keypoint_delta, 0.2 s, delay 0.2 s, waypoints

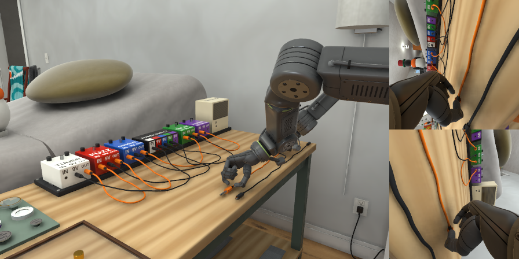R 347 364 1095, 37 77 53, -82 0 57, 7, tips 14 25 91, 15 53 91, 6 36 63, -8 34 56, -18 33 50. L 101 364 763, -40 76 -50, 78 0 -63, 7, tips 14 -26 90, 15 -54 92, 5 -37 62, -9 -34 56, -18 -33 50. Base. Camera 1135, 0 25 97, 100 1 0

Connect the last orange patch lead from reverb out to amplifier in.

R501510500503500497495501502t500500500i500500500m500500499r500500500l500500500 L499510500504500497497500503t500501500i500500500m500500499l500500499 B500500500
